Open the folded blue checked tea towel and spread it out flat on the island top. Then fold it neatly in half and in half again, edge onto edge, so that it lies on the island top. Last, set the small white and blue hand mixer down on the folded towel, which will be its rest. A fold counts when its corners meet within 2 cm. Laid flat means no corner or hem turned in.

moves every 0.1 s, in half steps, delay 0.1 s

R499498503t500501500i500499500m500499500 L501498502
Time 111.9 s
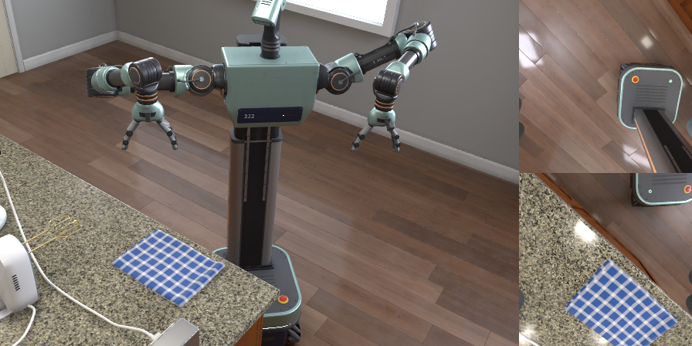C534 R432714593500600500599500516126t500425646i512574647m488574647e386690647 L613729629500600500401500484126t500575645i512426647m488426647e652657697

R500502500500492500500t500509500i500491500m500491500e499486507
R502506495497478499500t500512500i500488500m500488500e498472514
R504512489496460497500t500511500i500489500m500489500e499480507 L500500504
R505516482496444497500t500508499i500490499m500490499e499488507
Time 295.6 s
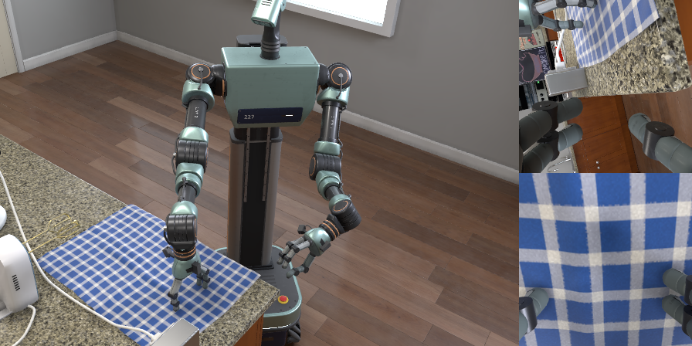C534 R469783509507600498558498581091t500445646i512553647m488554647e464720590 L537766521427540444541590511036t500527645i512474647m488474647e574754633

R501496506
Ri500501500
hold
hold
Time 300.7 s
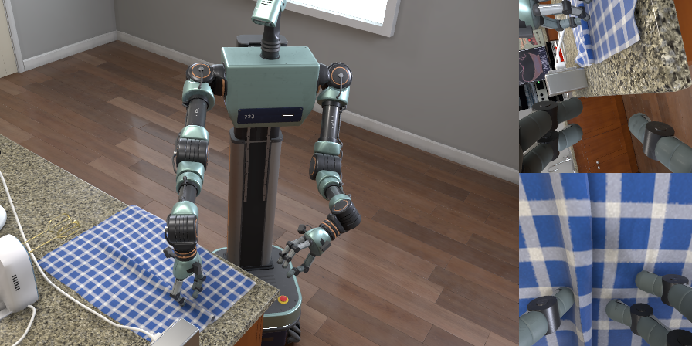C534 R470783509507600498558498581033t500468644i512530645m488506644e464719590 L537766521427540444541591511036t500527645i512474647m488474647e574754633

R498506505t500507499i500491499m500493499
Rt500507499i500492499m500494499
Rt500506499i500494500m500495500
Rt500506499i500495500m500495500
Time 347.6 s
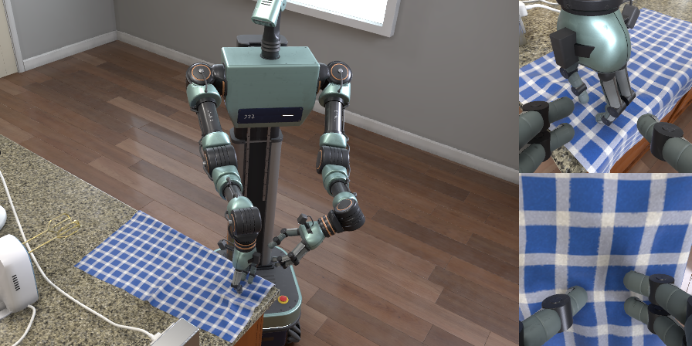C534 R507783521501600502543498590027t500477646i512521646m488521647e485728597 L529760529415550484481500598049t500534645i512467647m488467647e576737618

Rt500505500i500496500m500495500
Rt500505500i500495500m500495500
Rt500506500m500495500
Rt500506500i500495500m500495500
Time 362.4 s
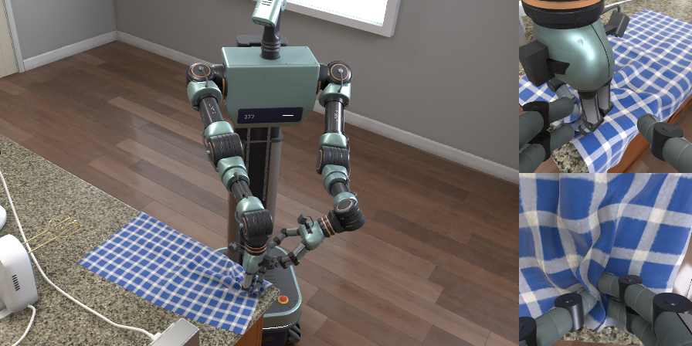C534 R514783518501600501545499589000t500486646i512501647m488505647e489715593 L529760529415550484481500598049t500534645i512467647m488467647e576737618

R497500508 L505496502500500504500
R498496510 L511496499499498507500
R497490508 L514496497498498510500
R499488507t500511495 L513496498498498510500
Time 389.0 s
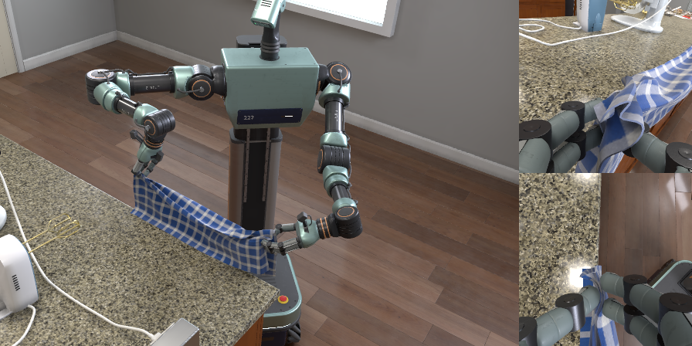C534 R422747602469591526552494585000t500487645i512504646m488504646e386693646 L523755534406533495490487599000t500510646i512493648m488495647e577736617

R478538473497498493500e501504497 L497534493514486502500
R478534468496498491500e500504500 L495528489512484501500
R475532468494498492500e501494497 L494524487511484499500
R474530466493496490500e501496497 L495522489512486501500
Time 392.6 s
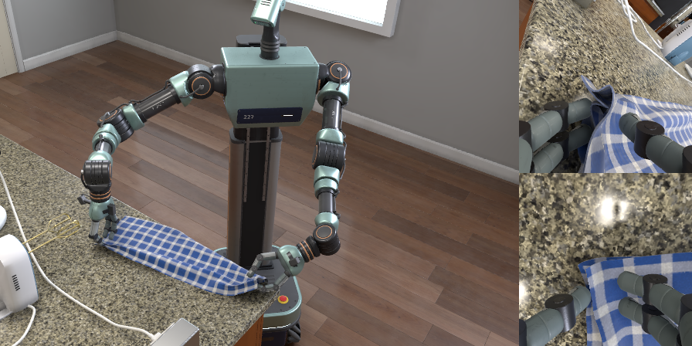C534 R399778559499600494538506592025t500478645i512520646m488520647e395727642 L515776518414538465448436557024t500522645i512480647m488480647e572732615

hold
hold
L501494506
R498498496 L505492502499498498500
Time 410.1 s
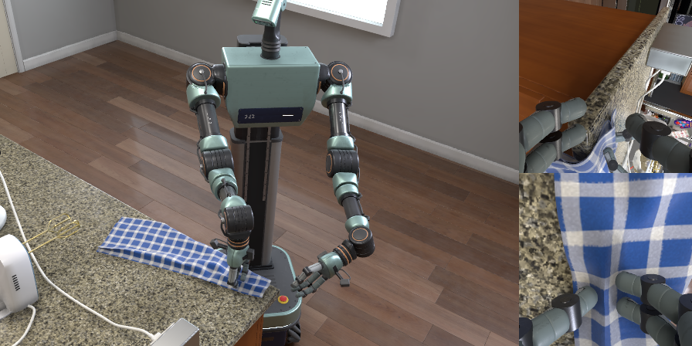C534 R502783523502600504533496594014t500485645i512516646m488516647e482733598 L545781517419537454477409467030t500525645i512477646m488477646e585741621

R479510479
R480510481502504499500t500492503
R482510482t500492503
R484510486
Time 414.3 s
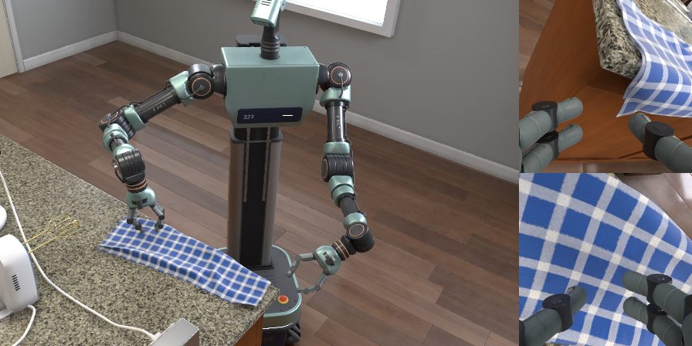C534 R431773568519598497598482511028t500477646i512521647m488522647e394727645 L546791533420549466442447562036t500527645i512474647m488474647e584753632

R464498549525528501500 L497512512476516487500
R460500546526526503500 L497512512476516487500
R458500541527526505500 L495514513476516487500
R458500532522528505500 L492516515475518485500
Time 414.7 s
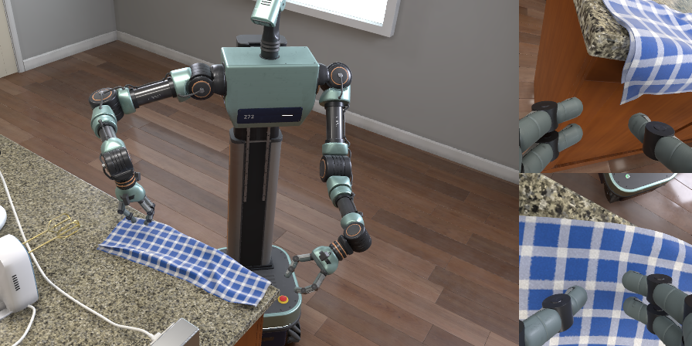C534 R422773578519598511598483486028t500477646i512521647m488522647e387710648 L545794536420551467446465576036t500527645i512474647m488474647e583755634

R459502526521526506500 L490516516473520486500
R465502528520520510500 L488516517472520487500
R473502531520516510500 L490518516474518488500
R478500528518510509500 L493514512480514490500
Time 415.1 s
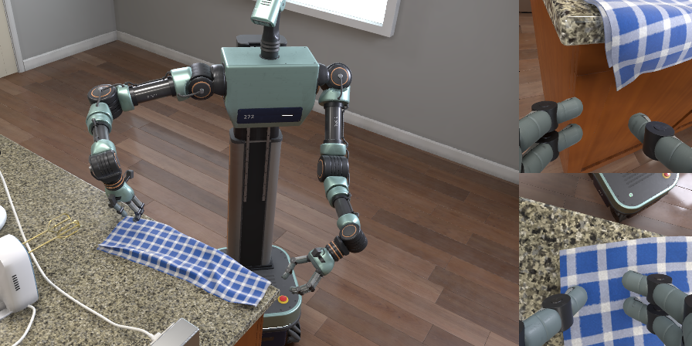C534 R413774584517596524593491466028t500477646i512521647m488522647e387709648 L543798539421552468455487588036t500527645i512474647m488474647e581757636

R486500522512506507500 L494508510485510492500
R495498513507504505500 L496504506491506495500
R499498507
hold
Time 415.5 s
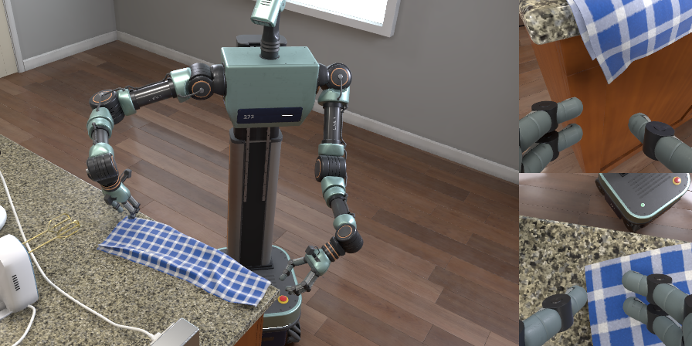C534 R410775588514594532591500459028t500477646i512521647m488522647e388714648 L541801540422553468462500593036t500527645i512474647m488474647e580758638

hold
hold
hold
R504496503
L501498502
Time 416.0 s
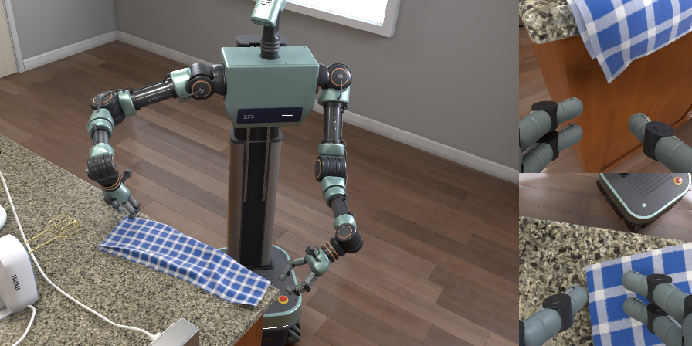C534 R410775588514594532591500460028t500477646i512521647m488522647e388714648 L541801540422553468462500593036t500527645i512474647m488474647e580758638

R504498503
hold
hold
L499498503
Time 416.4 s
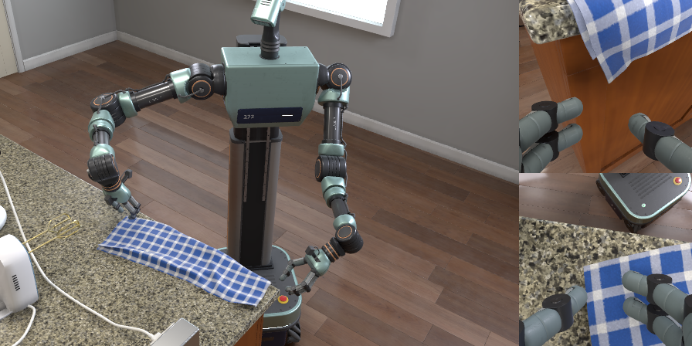C534 R410775588514594532591500460028t500477646i512521647m488522647e389716648 L541801540422553468462500593036t500527645i512474647m488474647e580758638

L488502497499500503500
L475508494496502506500
L467510492497504508500
L466508490497504508500
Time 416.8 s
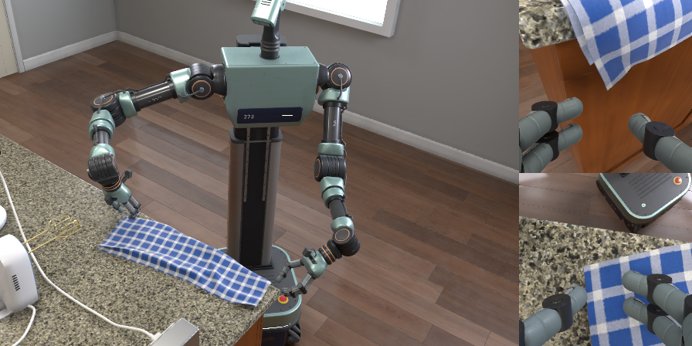C534 R410775588514594532591500460028t500477646i512521647m488522647e389716648 L537803539420551468463500593036t500527645i512474647m488474647e579757636

L466506490
L465504492497502504500
L463502493
L465500492
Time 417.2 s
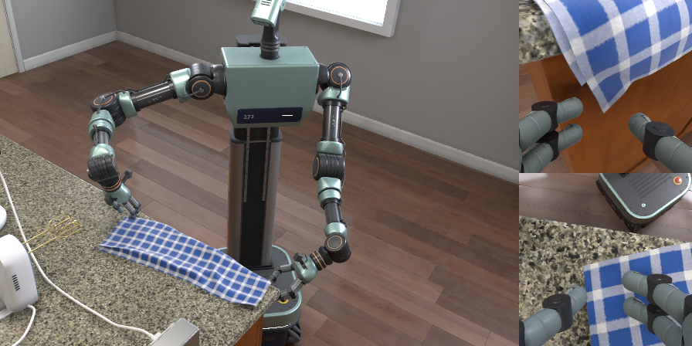C534 R410775588514594532591500460028t500477646i512521647m488522647e389716648 L529804536417547469465500594036t500527645i512474647m488474647e577753631

L468500493
L471500496
L486498498
L496498502
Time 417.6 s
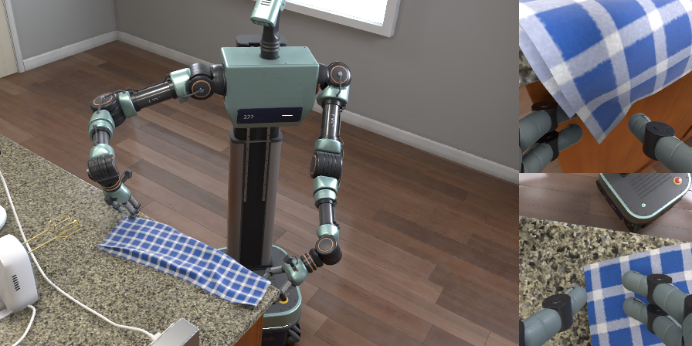C534 R410775588514594532591500460028t500477646i512521647m488522647e389716648 L522805535417547469465500594036t500527645i512474647m488474647e574749627

hold
hold
L503492505t500495500i500505500m500505500
L501486506
Lt500495500i500505500m500505500
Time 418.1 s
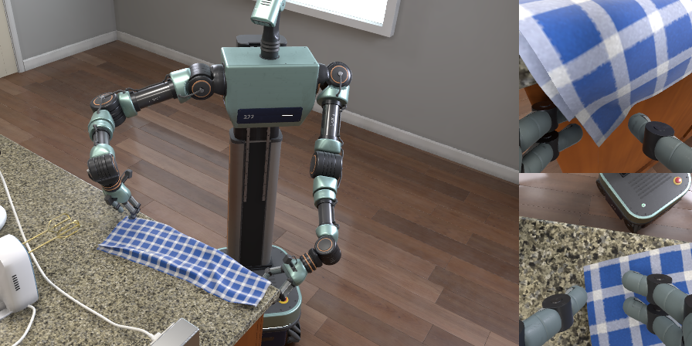C534 R410775588514594532591500460028t500477646i512521647m488522647e389715648 L522804535417547469465500594034t500526645i512475647m488475647e574749628

L502494504t500495500i500505500m500505500
Lt500495500i500505500m500505500
Lt500495500i500505500m500505500
Lt500495500i500505500m500505500
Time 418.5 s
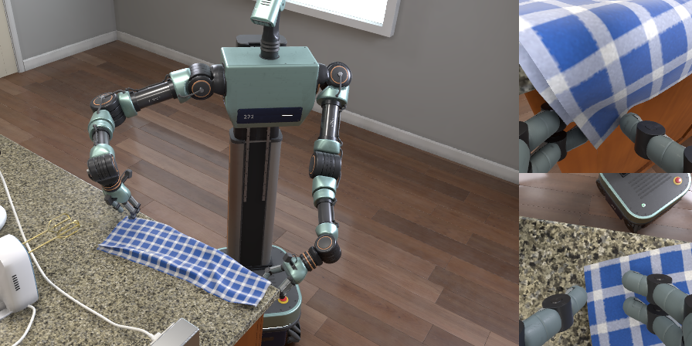C534 R410775588514594532591500460028t500477646i512521647m488522647e389716648 L522803535417547469465500594021t500519645i512481647m488481647e573750629

Lt500495500i500505500m500505500
Lt500495500i500505500m500505500
Lt500495500i500505500m500505500
Lt500495500i500505500m500505500
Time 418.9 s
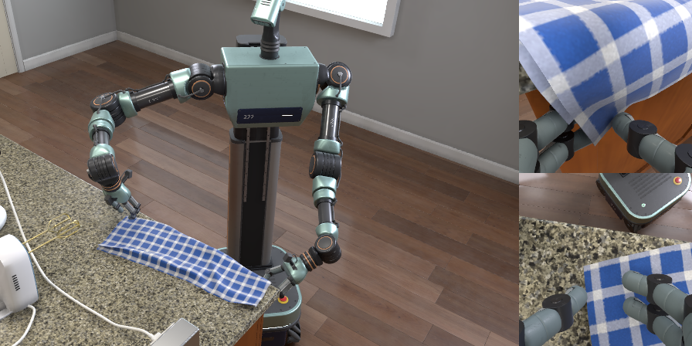C534 R410775588514594532591500460028t500477646i512521647m488522647e389716648 L522803535417547469465500594009t500513645i512487647m488487647e573750629

Lt500495500i500505500m500505500
Lt500495500i500505500m500505500
Lt500495500i500505500m500505500
Lt500495500i500505500m500505500
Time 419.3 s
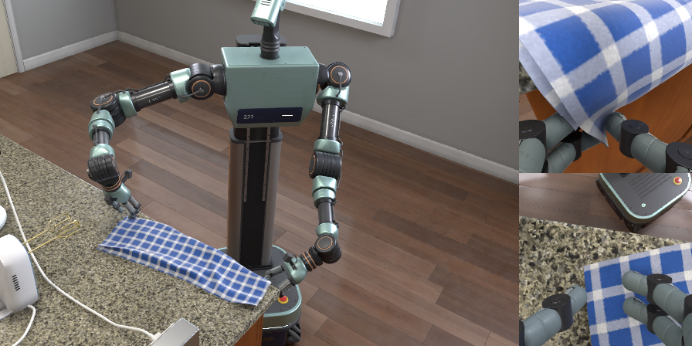C534 R410775588514594532591500460028t500477646i512521647m488522647e389716648 L522803535417547469465500594000t500508645i512492647m488492647e573750629

Lt500494500i500506500m500506500
Lt500497499i500504499m500503499
Lt500491495i500509496m500508496
Lt500485493i500513494m500512494
Lt500484492i500514494m500513494
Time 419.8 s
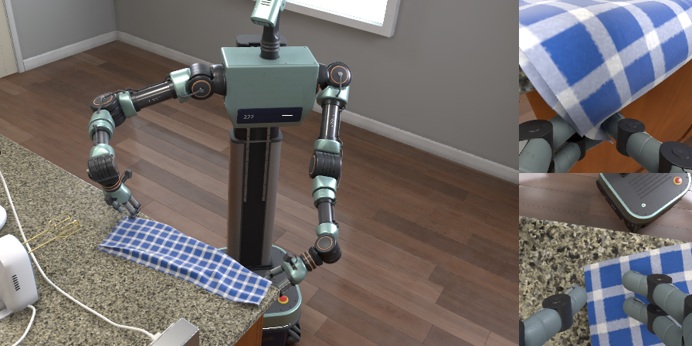C534 R410775588514594532591500460028t500477646i512521647m488522647e389716648 L522803535417547469465500594000t500507647i512494648m488494648e573750629

hold
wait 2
L513490514512498505500
L524480526524498513500
L531468536536496518500
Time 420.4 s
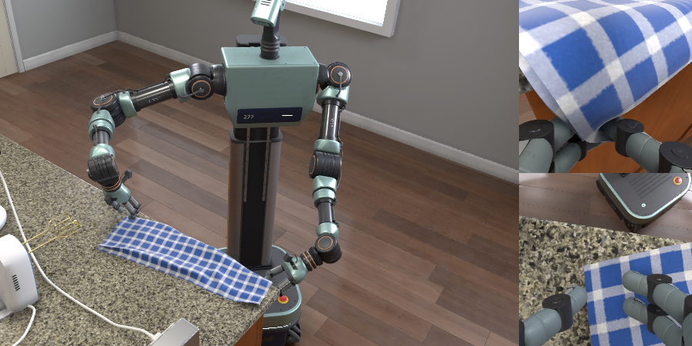C534 R410775588514594532591500460028t500477646i512521647m488522647e389716648 L523803536417547470465497593000t500506646i512495648m488495647e574750629

L532456538542494522500
L525446532544494523500
L519440526549490523500
L513440518550488520500
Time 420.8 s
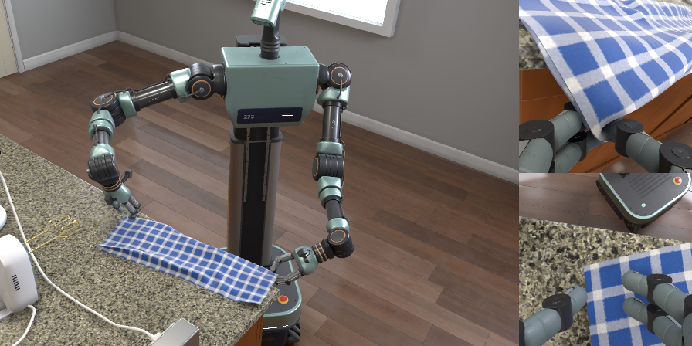C534 R410775588514594532591500460028t500477646i512521647m488522647e389716648 L529794543411541480464464586000t500505646i512495648m488495647e577754633

L512440510551486518500
L508436503552484515500
L504436498553482512500
L501436493552482510500
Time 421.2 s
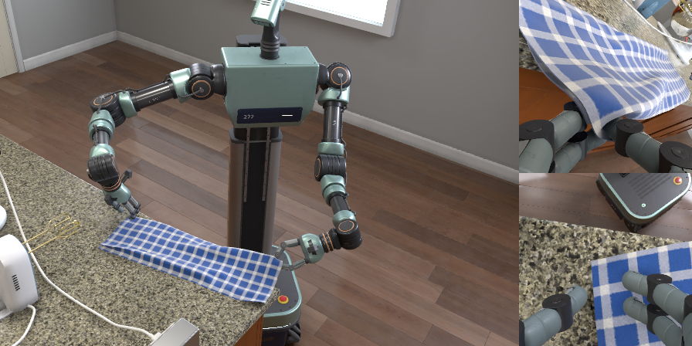C534 R410775588514594532591500460028t500477646i512521647m488522647e389716648 L531781545408536485462431562000t500505646i512495648m488496647e579755634

L498434487549480509500
L497432479544478508500
L496436478541480507500
L493442477534480506500
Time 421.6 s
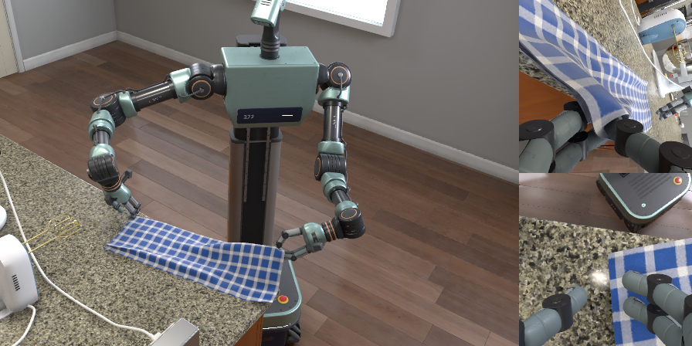C534 R410775588514594532591500460028t500477646i512521647m488522647e389716647 L531768542408536484461412528000t500505646i512495648m488496647e578752631

L494456478524484504500
L497474488512490501500
L501490497
hold
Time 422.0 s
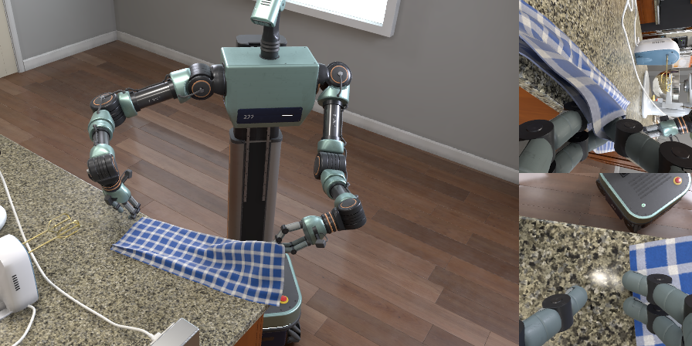C534 R410775588514594532591500460028t500477646i512521647m488522647e389716648 L529758537409537480461408506000t500505646i512495648m488497647e577749627

L504498503500500500500
hold
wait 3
L502500504512496503500
L503502505522492505500
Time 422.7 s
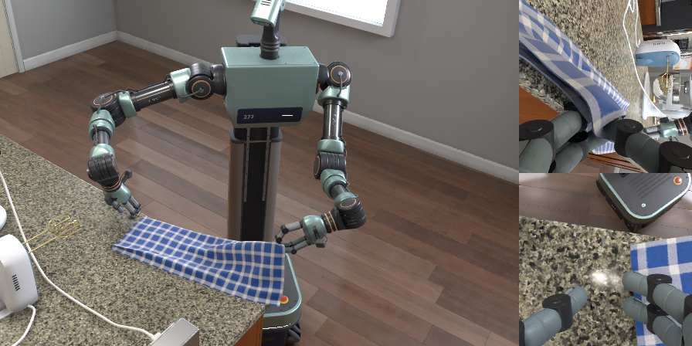C534 R410775588514594532591500460028t500477646i512521647m488522647e389715648 L529758537409537480461408506000t500505646i512495648m488497647e577749627

L503502505529488506500
L501502506532488507500
L500502509533488508500
L502500508535488508500
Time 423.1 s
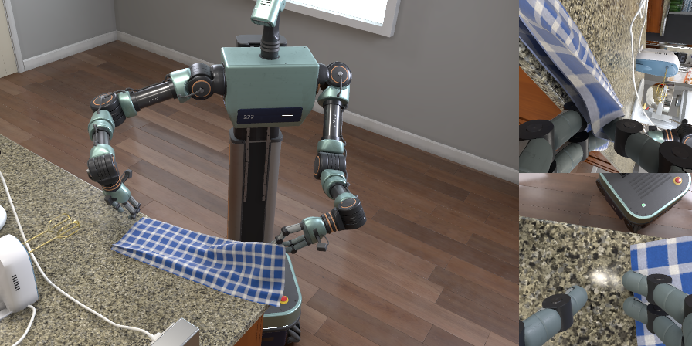C534 R410775588514594532591500460028t500477646i512521647m488522647e389716648 L529759537409538481465408484000t500505646i512495648m488497647e577749627

L502500508535488508500
L502500508535490508500
L502500508535490508500
L502500508534488506500
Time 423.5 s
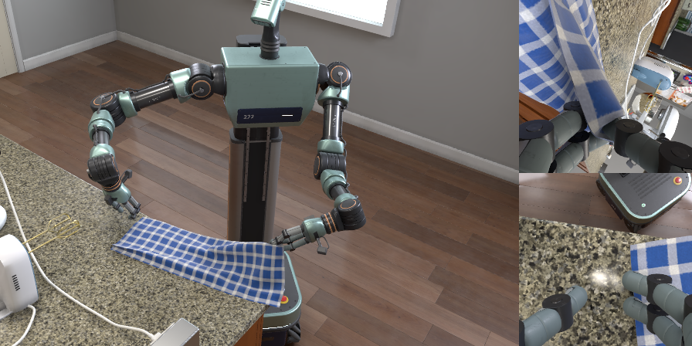C534 R410775588514594532591500460028t500477646i512521647m488522647e389716648 L529760539409537483473414457000t500505646i512495648m488497647e577749628

L502500508534488506500
L501500506535488508500
L501500506534488506500
L501500506534488506500
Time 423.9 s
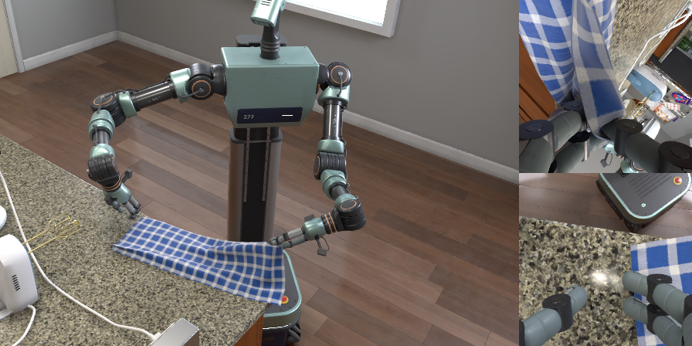C534 R410775588514594532591500460028t500477646i512521647m488522647e389716648 L529760540408537484482427434000t500505646i512495648m488498647e577749628

L501498506534486506500
L501498506534486506500
L501498506531488505500
L501498506529490504500
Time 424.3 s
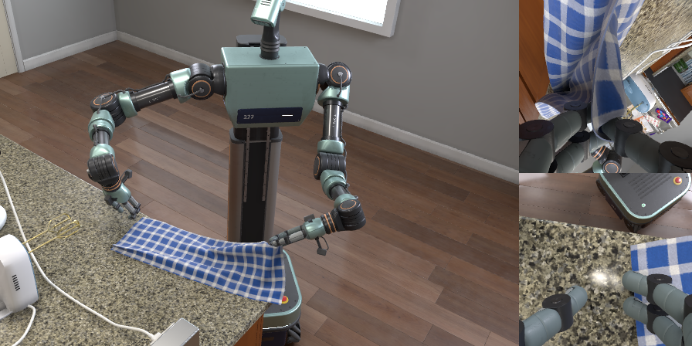C534 R410775588514594532591500460028t500477646i512521647m488522647e389716648 L529761540408537485492445417000t500504646i512495648m488498647e577750628

L502498504516494501500
L502498504
hold
hold
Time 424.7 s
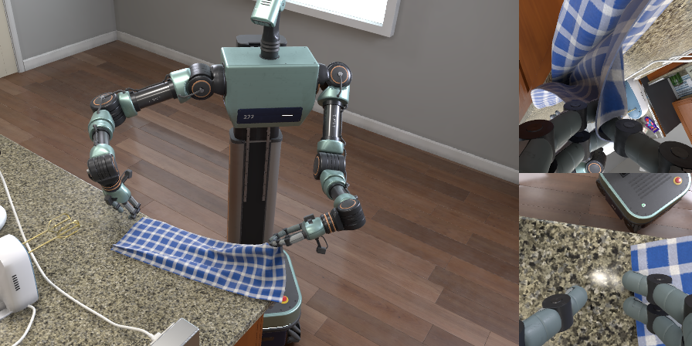C534 R410775588514594532591500460028t500477646i512521647m488522647e389716648 L529761541409538485497457410000t500504646i512494648m488498646e577750628

hold
hold
hold
hold
